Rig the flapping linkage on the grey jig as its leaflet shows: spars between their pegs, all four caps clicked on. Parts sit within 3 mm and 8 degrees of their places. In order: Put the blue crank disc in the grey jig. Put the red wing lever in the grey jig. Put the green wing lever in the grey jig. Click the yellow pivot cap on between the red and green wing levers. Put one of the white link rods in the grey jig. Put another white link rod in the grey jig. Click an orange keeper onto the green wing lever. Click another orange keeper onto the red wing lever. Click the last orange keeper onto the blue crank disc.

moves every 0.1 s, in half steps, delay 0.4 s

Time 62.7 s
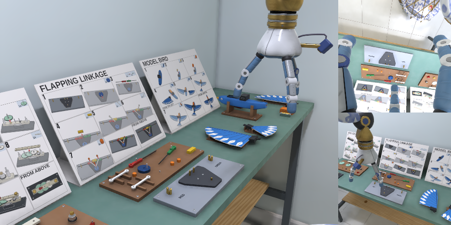C519 R557551432499600500421499439142t500418647i571541647m429541647e576467356

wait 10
B503500500
B511501500
B521503500
B531505500
B537505500
B540505500
B540506500
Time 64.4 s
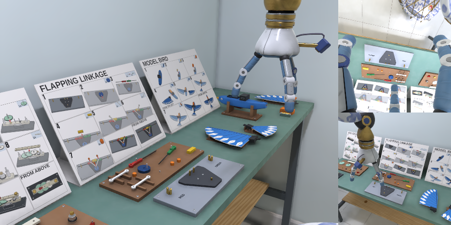C519 R555551434499600500421499439142t500418647i571541647m429541647e575467357

B537506500
B530504500
B520502500
hold
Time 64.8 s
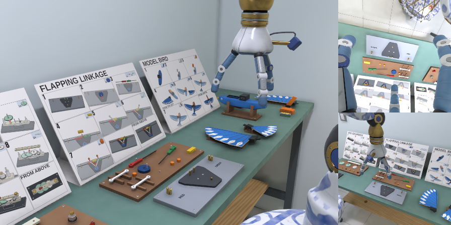C519 R544551445499600500421499439142t500418647i571541647m429541647e564467367

hold
hold
hold
hold
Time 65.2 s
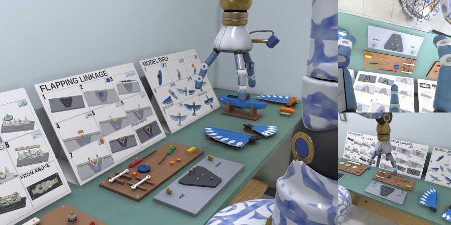C519 R536551452499600499421499439142t500418647i571541647m429541647e555468376

hold
hold
hold
R496498502t500503500i498499500m502499500
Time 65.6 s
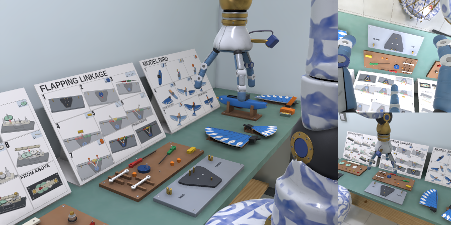C519 R536551452499600500421499439142t500418647i571541647m429541647e555467376

R492498502t500508500i493496500m507496500
R486504505500498500500t500512500i490494500m510494500
R480510507t500510500i491495500m509495500
R470516511500496500500t500508500i491495500m509495500
R462522513500494500500t500506500i491495500m509495500
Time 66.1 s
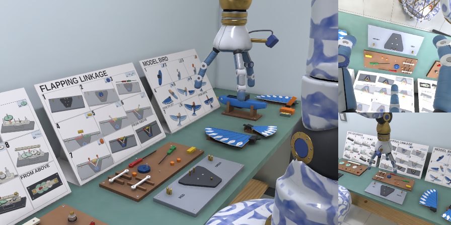C519 R535551452499600500421499439142t500420647i569540647m431540647e555468376

R455528516500492500500t500505500i491495500m509495500
R451534516500490502500t500506500i491495500m509495500
R449536516500490502500t500507500i491495500m509495500
R449536518502490502500t500507500i491494500m509494500
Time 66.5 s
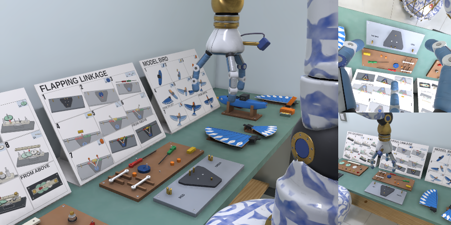C519 R531553454500600499422499437117t500433647i557533647m443533647e554468379

R449538518502488500500t500508499i490494499m510494499
R449540516500486500500t500508499i490494495m510494495
R451540516500486502500t500508500i490494491m510494491
R451540516500486502500t500508500i489494487m511494487
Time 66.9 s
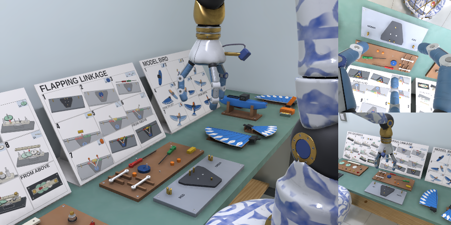C519 R520560457499600499426499432095t500441647i546527647m454527647e549470386

R451542516502486502500t500511495i496498494m504498494
R453544516502488500500t500512491i496498495m504498495
R454544514500488500500t500511488
R454544514500486502500t500510494i496497497m504497497
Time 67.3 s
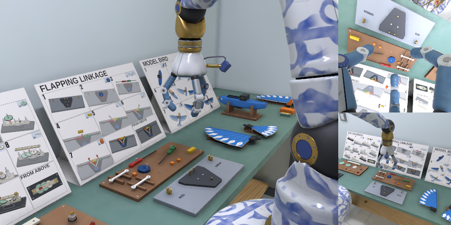C519 R510569461500600499433499426067t500451646i533519640m467519640e544473394

R457546516502486502500t500511499i487492492m513492492
R457548516502486502500t500498502i500500499m500500499
R456548514500486500500t500498496i503502501m497502501
R458550512500488500500t500497497
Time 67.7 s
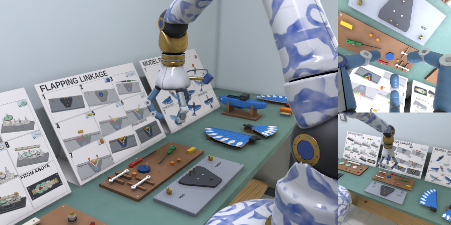C519 R500578464500600498441499420049t500466636i528516633m472516633e538478402

R462552511502488502500t500501497
R464552511502488502500
R466554511500490502500
R470554509500490500500
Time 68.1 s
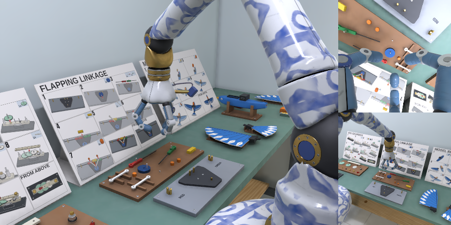C519 R491588467500600498449499414044t500468634i525514632m475514632e532484410

R476552507502492502500
R482546505502494502500
R490536502
R494528502500496500500
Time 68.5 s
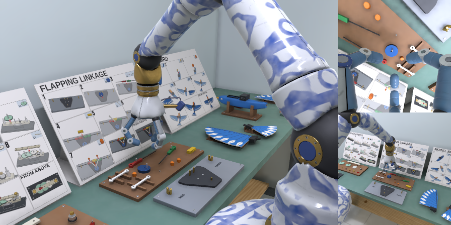C519 R483599470500600498456498410045t500469633i527515632m473515632e526492416

R498522500
R500518500
hold
hold
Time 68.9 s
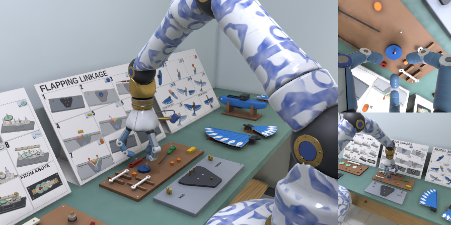C519 R480608471500600499460499409045t500469633i527515632m473515632e523498420

R500500500
hold
R500502500
R502512502
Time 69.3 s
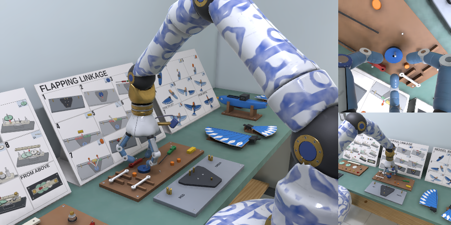C519 R480611471500600499461499408045t500469633i527515632m473515632e522500422

R504524504
R504530502
R502526500
R500522500
R500518500
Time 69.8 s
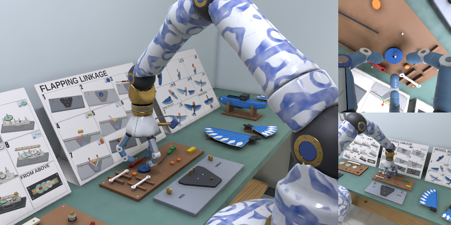C519 R480612471500600499461499408045t500469633i527515632m473515632e522500422

hold
hold
hold
Rt500501500i498499500m502499500
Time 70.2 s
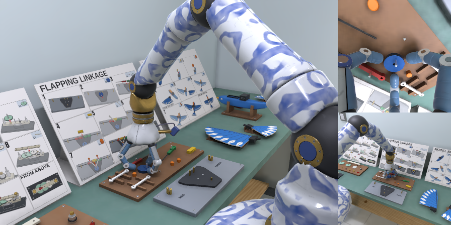C519 R480618471500600499461499408045t500469633i527515632m473515632e521503424

Rt500503500i496498500m504498500
hold
R500502500t500505501i496498501m504498501
Rt500505501i496498501m504498501
Rm504498500
Rt500499499i499499499m501499499
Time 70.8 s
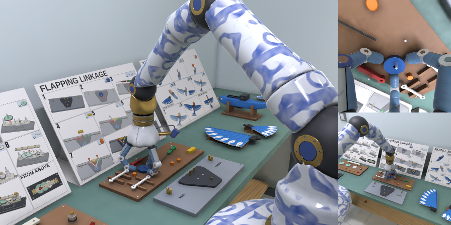C519 R481619471500600499461499408042t500471632i525514632m475514632e520504424

Rt500501498i496498497m504498497
Rt500503497i493496496m507496496
Rt500504498
R500500500
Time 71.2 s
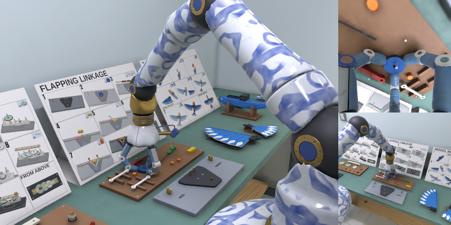C519 R480619471500600499461499408035t500475633i522513633m478513633e520504424

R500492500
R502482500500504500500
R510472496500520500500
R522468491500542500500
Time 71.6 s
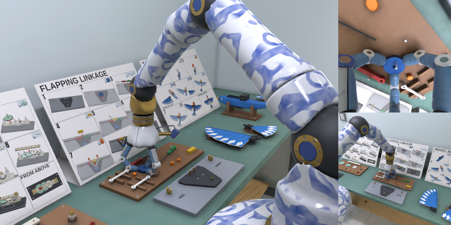C519 R480619471500600499461499408033t500475631i521512632m479512632e520504424

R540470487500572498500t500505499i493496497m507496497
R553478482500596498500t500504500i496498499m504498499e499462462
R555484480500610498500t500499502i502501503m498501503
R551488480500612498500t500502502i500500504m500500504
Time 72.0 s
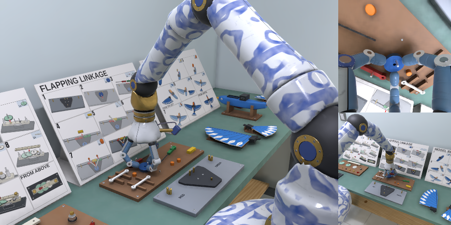C519 R482615471500600499452499412028t500476631i518510630m482510630e521502423

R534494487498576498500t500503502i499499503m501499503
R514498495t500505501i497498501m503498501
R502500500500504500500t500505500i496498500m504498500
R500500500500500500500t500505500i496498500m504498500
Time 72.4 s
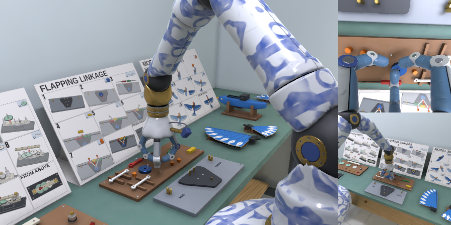C519 R492611467500600500407500463021t500479631i515509630m485509631e522494416

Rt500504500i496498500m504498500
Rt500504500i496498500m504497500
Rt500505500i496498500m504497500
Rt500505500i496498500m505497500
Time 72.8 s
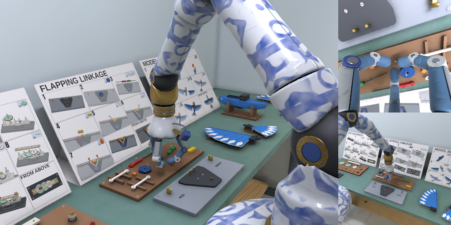C519 R495611466500600499401500486013t500485633i512507633m488507633e521492414

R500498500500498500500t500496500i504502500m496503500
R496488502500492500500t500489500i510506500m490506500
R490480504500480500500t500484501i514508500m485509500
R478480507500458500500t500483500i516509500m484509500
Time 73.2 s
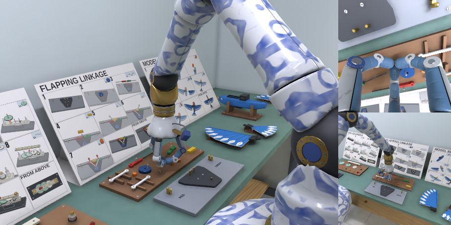C519 R495610466500600499401500486002t500490633i508505633m492504633e521492414

R468486511500440500500
R460494513500422500500
R456502514500416502500m497502500
R458510514500420502500
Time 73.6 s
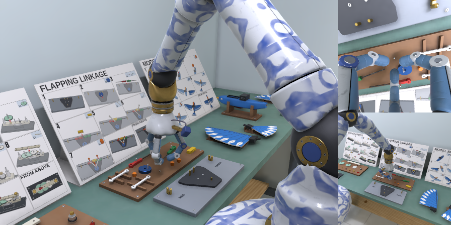C519 R494608466500600499403500476026t500478633i518510633m482510633e522491413

R466516511500432502500
R476522507500452502500
R488522502500474500500
R496514500502488500500
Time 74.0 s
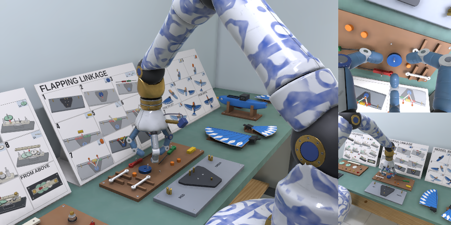C519 R485607469500600499430499429046t500469633i527515633m473515633e523494417

hold
hold
hold
R500512500
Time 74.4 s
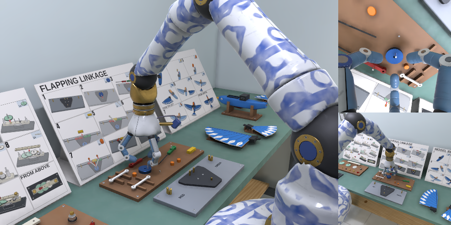C519 R481611471500600499455499411046t500469633i527515633m473516633e522499421

R500524500500498500500
R500528500
R500526500
R500522500
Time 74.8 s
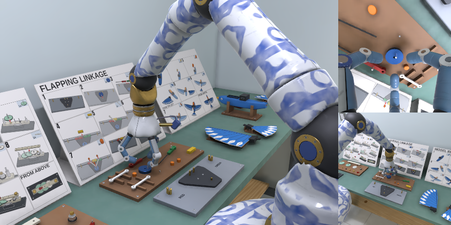C519 R481612470500600499455499411046t500469633i527515633m473516633e522499421

R500518500
R500510500
hold
hold
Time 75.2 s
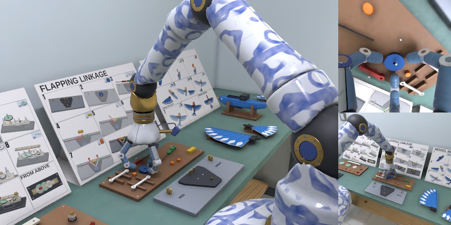C519 R481617470500600499456499410046t500469633i527515633m473516633e521502423

Rt500503500i496498500m504498500
hold
Rt500503500i496498500m504498500
Rt500505500i496498500m504498500
Rt500505500m504498500
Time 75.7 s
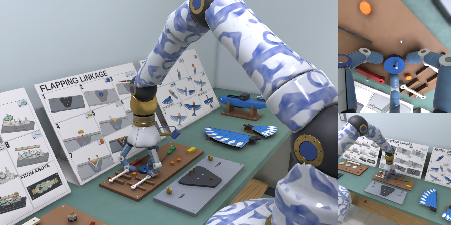C519 R481619471500600499456500410046t500469633i527515632m473516632e520503424

Ri496498501m504498501
Rt500500499i498499499m501499499
Rt500501498i496497497m504497497
Rt500504498i493496496m507496496
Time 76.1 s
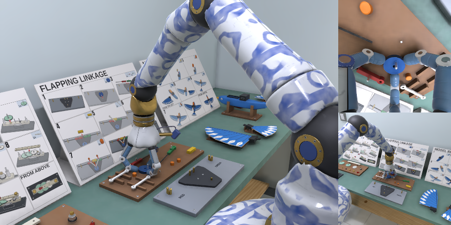C519 R481619471500600500456500410036t500474632i522513632m478513632e520503424

Rt500504498
R502498500
R500492500
R500486500m506497497
R500480500
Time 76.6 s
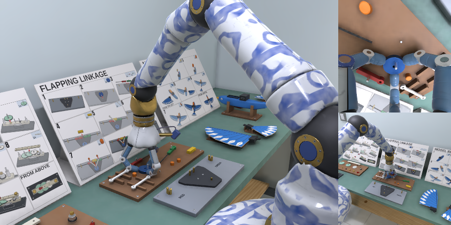C519 R481619471500600499456500410033t500474631i521512631m479512631e520503424

R500482500
R500490500
hold
hold
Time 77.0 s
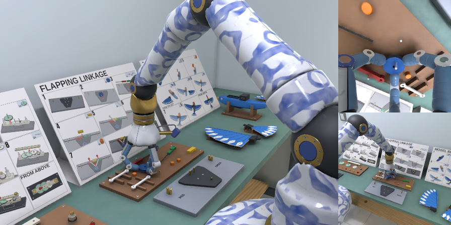C519 R481617470500600499456500410033t500474632i521512631m479512631e520502423

R512486496500520500500
R526476491500544500500e503474478
R543474484500572500500e503466468
R553482482498594500500
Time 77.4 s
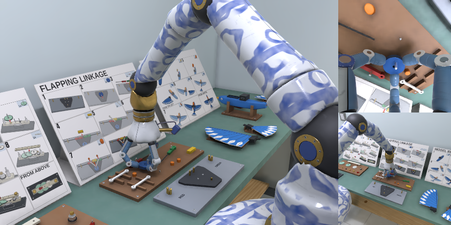C519 R481616471500600499456500410033t500474632i521512631m479512631e521501423

R555488482498608498500
R553492482498612498500
R547494482500612498500
R547496484500612498500
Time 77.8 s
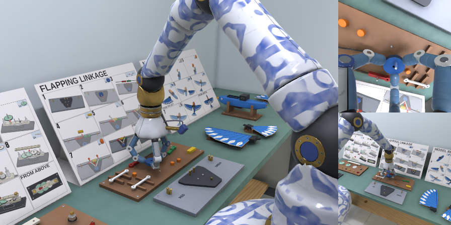C519 R487612468500600500426499433033t500474632i521512631m479512631e522496419

R545498482498612498500
R545498484500612498500
R545498484500612498500e483492475
R545498484500612498500
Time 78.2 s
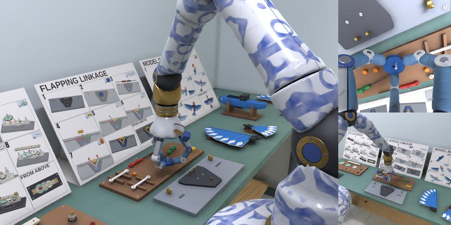C519 R498610464499600499400500507033t500474632i521512631m479512631e522491412

R543500482500612498500
R547500482500612498500
R549502482500612498500
R551504482500610498500
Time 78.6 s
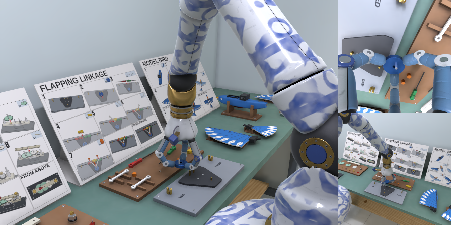C519 R507610461499600499437500577033t500474632i521512631m479512631e520488407

R555506480500606498500
R555508480500596498500
R543514484500570498500
R526520489500542498500
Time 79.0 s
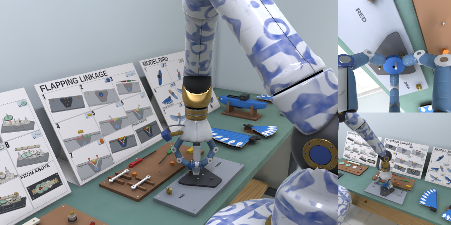C519 R517610458500600499512501599033t500474632i521512631m479512631e518487404

R512514494500518498500
hold
R502500500500500500500
hold
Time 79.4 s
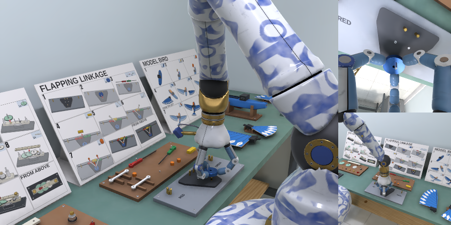C519 R527613454500600499567501575033t500474632i521512631m479512631e517488403

hold
R496502502
R494504506502500502500
hold
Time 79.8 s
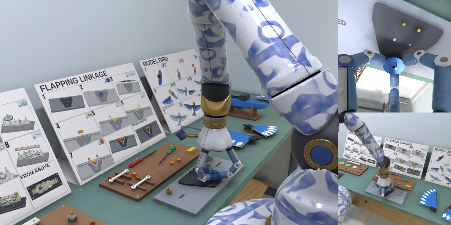C519 R528614454500600499570501571033t500474632i521512631m479512631e516488404

hold
hold
hold
R500502500
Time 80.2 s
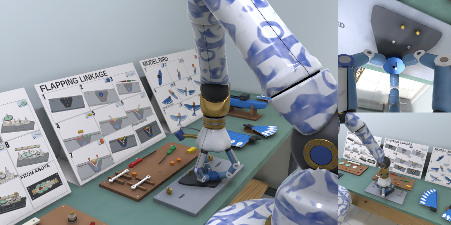C519 R527615454500600500570501571033t500474632i521512631m479512631e516489404

R500504500
R500506500
R500508500
hold
hold
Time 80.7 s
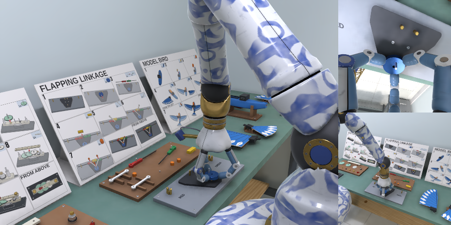C519 R527615454499600500570501571033t500474632i521512631m479512631e517489405

hold
R500504500
R500508500
R500508500e494506504
